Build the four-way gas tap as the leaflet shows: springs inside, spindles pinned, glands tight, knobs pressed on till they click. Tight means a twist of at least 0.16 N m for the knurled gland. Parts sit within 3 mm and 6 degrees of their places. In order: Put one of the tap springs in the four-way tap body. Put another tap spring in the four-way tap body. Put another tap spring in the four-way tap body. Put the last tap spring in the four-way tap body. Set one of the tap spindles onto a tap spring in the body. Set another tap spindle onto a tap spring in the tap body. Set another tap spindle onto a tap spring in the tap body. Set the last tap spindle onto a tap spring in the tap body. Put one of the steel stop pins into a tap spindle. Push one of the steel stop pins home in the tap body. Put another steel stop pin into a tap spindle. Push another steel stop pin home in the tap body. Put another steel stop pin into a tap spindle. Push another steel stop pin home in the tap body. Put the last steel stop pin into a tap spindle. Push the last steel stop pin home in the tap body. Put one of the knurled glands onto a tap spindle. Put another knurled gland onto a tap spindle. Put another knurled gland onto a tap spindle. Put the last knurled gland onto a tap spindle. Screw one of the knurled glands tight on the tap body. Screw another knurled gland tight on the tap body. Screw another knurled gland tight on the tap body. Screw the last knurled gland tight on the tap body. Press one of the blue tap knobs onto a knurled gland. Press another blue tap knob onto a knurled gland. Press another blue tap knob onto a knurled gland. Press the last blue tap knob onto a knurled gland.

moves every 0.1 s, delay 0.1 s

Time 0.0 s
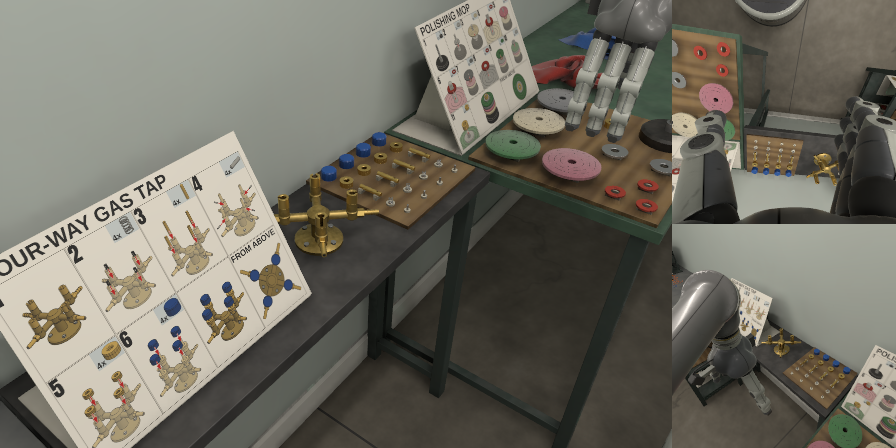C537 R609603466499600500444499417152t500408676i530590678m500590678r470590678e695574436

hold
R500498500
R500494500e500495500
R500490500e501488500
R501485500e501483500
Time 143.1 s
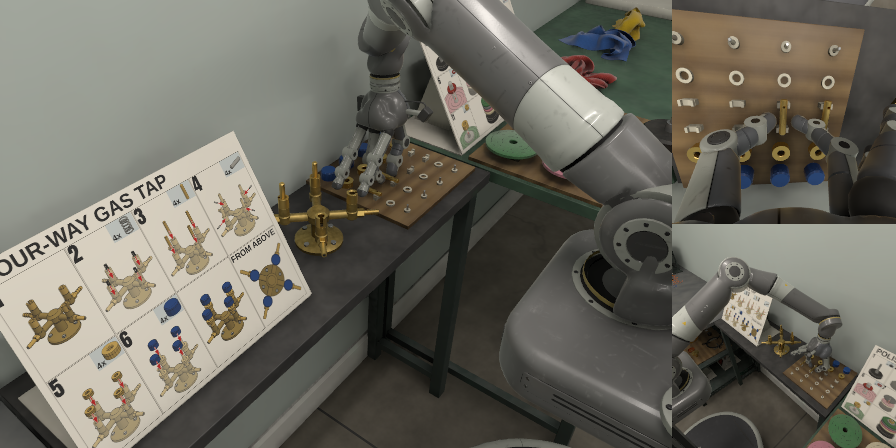C537 R529670520503599485438491422019t500477676i530625657m500520678r470624657e532555444

Rt500506498i500498502m500492497r500498502
Rt500514495i500493506m500480492r500493506
Rt500521491i500493506m500471486
Rt500498501i500502498m500506503r500502498
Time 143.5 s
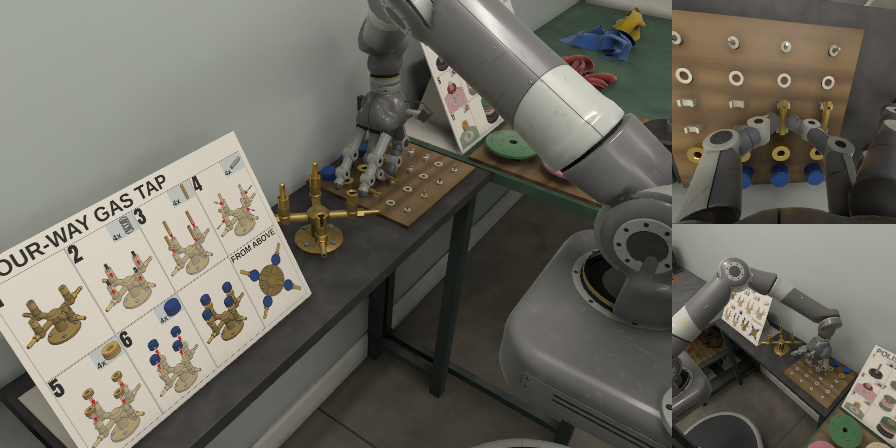C537 R529670520503599485438491422001t500485674i530620661m500509674r470620661e532555444

Rt500501500i500503498m500502501r500503497
Ri500501499r500501499
R500501500i500497503m500497500r500497503
Rt500502500m500497500r500496503
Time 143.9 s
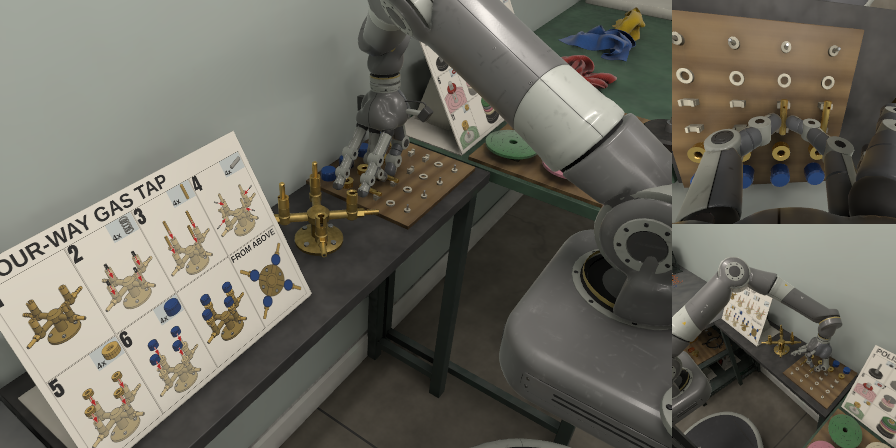C537 R529670520503599485438491422005t500484674i530621660m500512676r470621660e532555444

Ri500497503
Rt500502500i500500499m500497499r500499501
Rt500503500i500501499r500499501
Ri500501499m500496499
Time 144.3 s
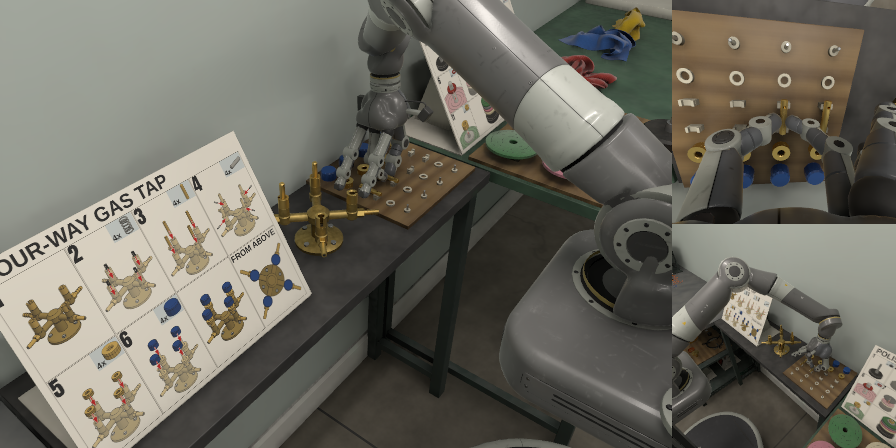C537 R529670520503599485438491422004t500485675i530619662m500512676r470619662e532555444

Ri500498502r500499500
Ri500496503r500499500
Ri500497502r500499501
Rr500498502
Ri500498501
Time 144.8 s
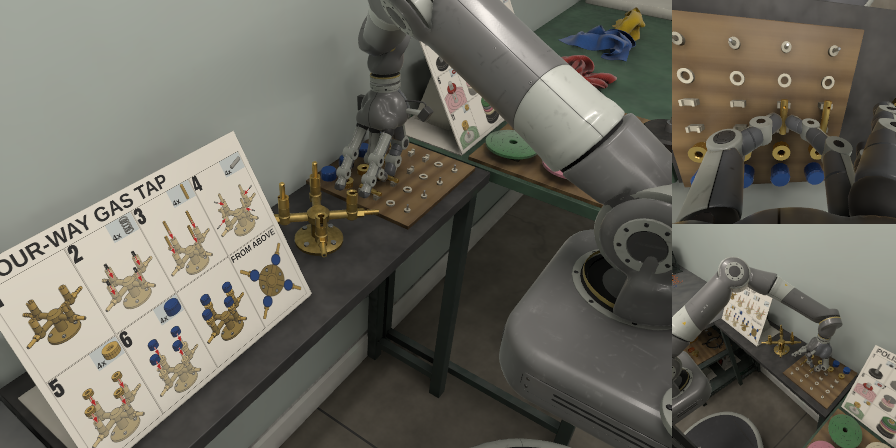C537 R529670520503599485438491422003t500485675i530616664m500512677r470617663e532555444

Ri500497502r500497502
hold
hold
R500499500
R500497500
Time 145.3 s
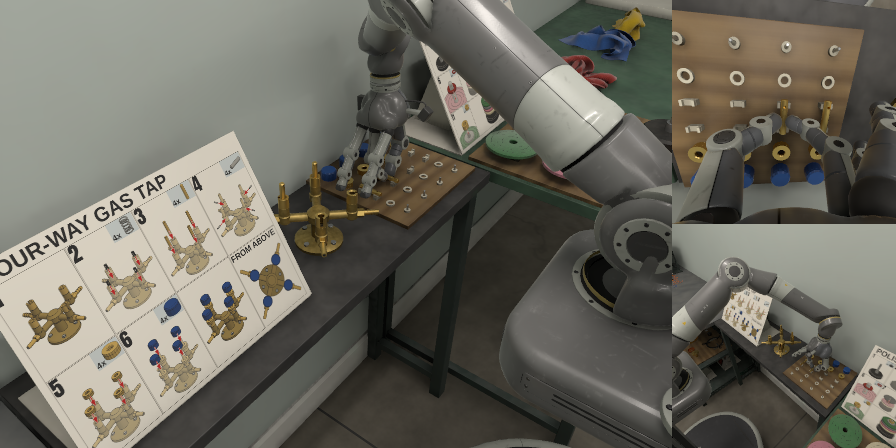C537 R529669520503599485438491422003t500485675i530614665m500512677r470614666e532555444

R500493500t500504499m500495499
R500491500
R500494499t500503499m500496499r500499500
R500498500t500498501i500511492m500504502r500511491
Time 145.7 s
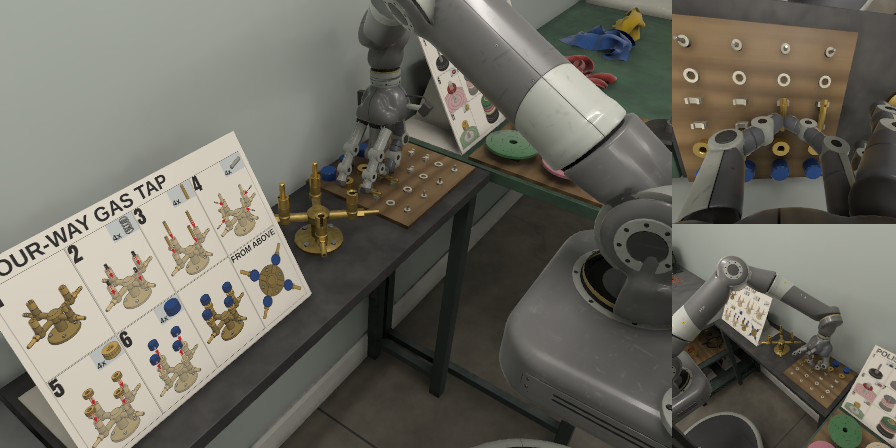C537 R529666520503599485438491422000t500487675i530614665m500508676r470613666e532553443

R500500500
Rr500509493
Rr500504497
Ri500502498
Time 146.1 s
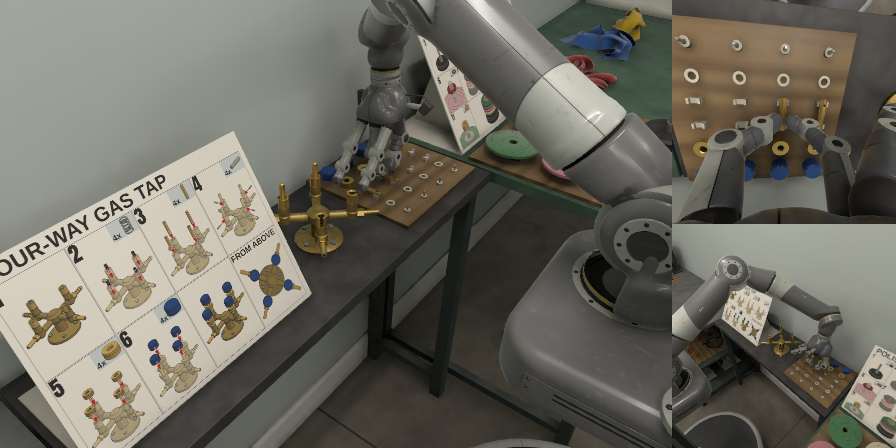C537 R529666520503599485438491422003t500486676i530623659m500512678r470624657e532553443

hold
Rt500499500m500501500
Rt500493500m500507500
hold
R500501500
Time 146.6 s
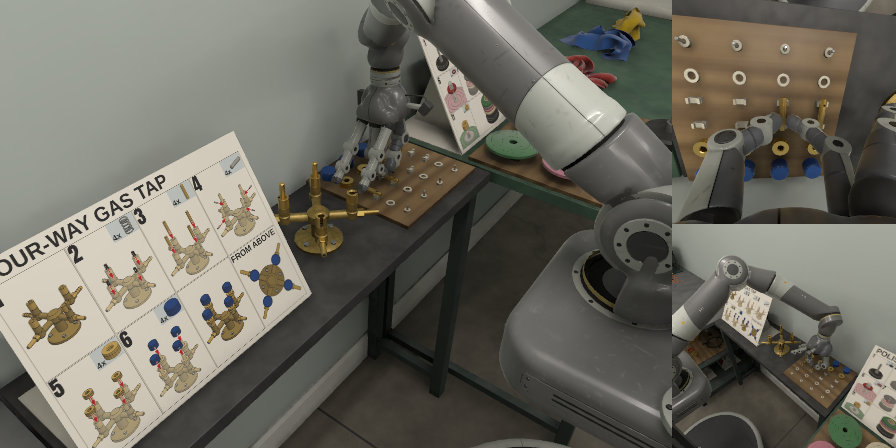C537 R529667520503599485438491422009t500483676i530623659m500515678r470625657e532553443

R500502500
R500504500
R501506500t500499500m500501500
R501506500
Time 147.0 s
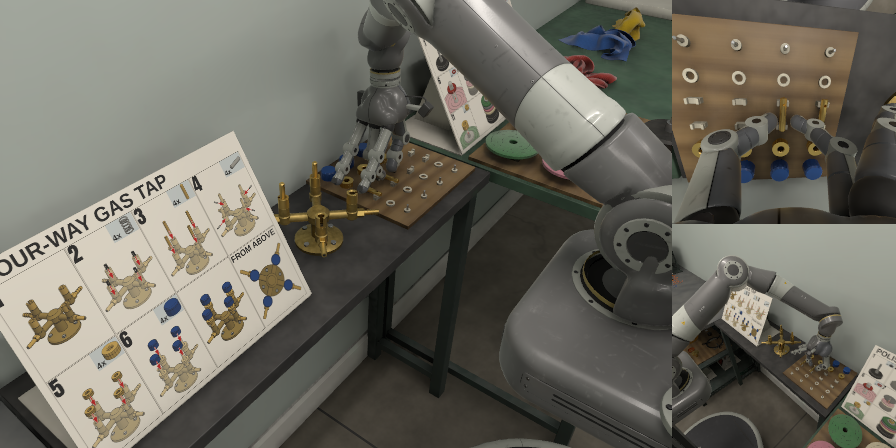C537 R529668520503599485438491422017t500479676i530623659m500519678r470625657e532554443

R500505500501500501500
R500504500
R500503500500500500500
R500502500
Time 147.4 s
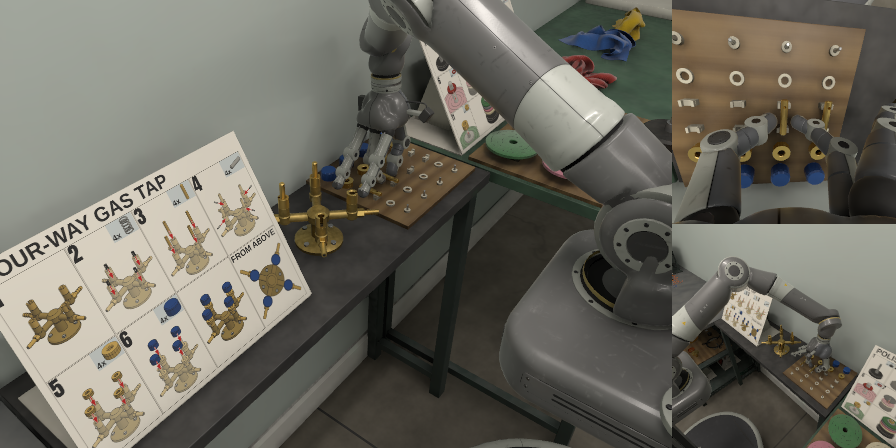C537 R529670520503599486438491422018t500479676i530623659m500520678r470625657e532555444

hold
Ri500502498m500499500
Rt500505499i500500499m500491497r500498501
Rt500512496i500497502m500479492r500495504
Rt500520492i500494505m500470486r500492506
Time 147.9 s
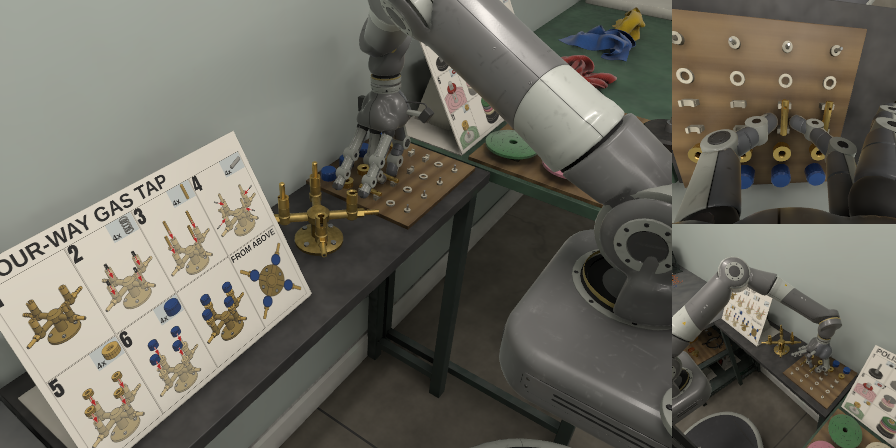C537 R529670520503599486438491422007t500482675i530619662m500513676r470622659e532555444

Rt500515494i500493505m500480490r500492506
Rt500517492i500495504m500476487r500492506
Rt500520490i500496502m500472484r500492506
Rt500523488i500499500m500467480r500492505
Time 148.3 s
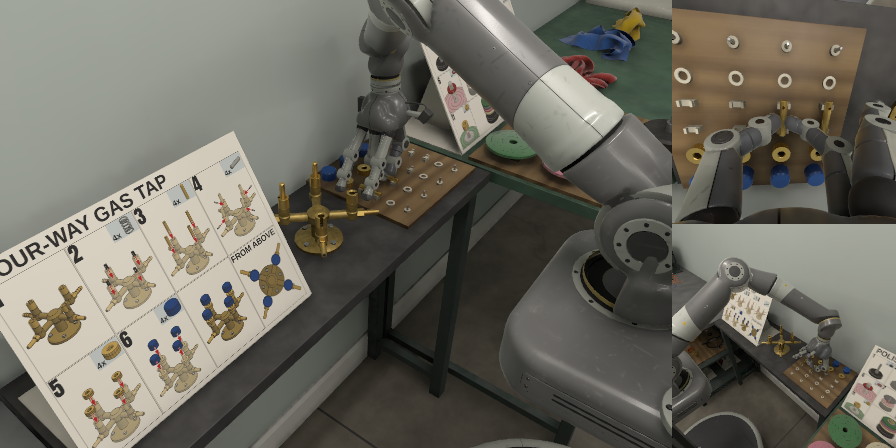C537 R529670520503599486438491422003t500484674i530609670m500510675r470613666e532555444

Rt500523488m500466479r500492505
Rt500525488i500502499m500465479r500492505
Rr500492505
Rr500492504
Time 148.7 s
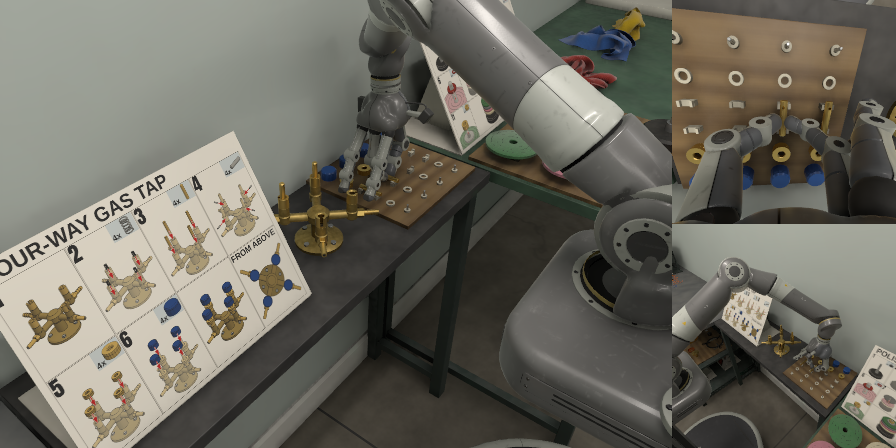C537 R529670520503599486438491422002t500485674i530605672m500510675r470604672e532555444

Rt500524488r500492504
Rt500523488i500501499m500466480r500494503
hold
Rt500522489m500468481r500498501
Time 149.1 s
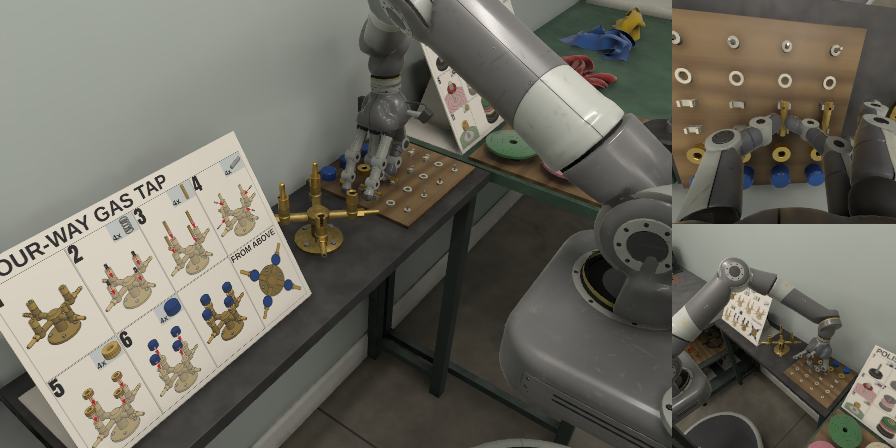C537 R529670520503599486438491422002t500485674i530605672m500511675r470596676e532555444

hold
hold
R500498500t500519490m500471484r500499500
R500495500t500517492m500474487
R500487500t500516493m500476488
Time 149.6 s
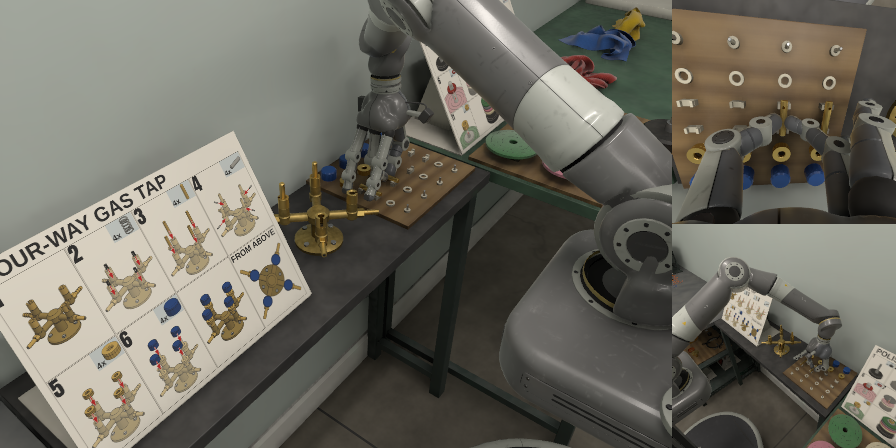C537 R529670520503599486438491422002t500485674i530603673m500511675r470594676e532554443

R500480498501500501500t500515493m500478489
R500479493502498505500t500514494m500479490
R500481488504496510500t500513494
R500483486505496513500m500480490
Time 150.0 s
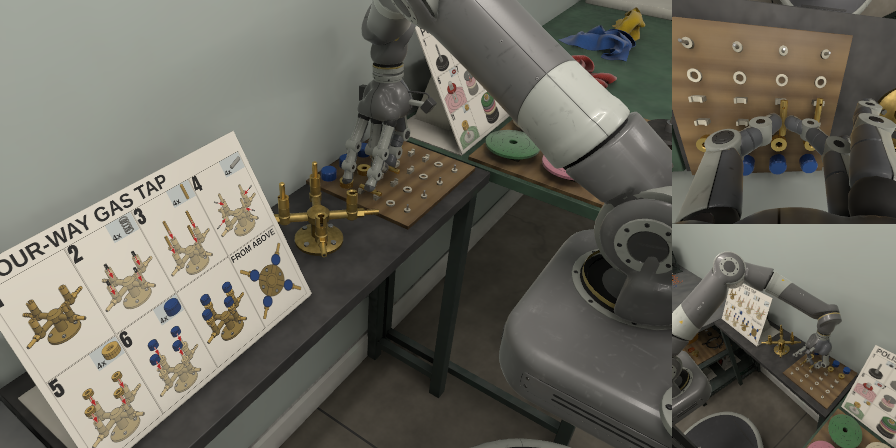C537 R529662518498599488440489420003t500485674i530603673m500511676r470594676e535545438

R500485485505496515500m500480491
R499486484505495515500t500512495m500481491
R499485484505495515500
R499485484505495515500
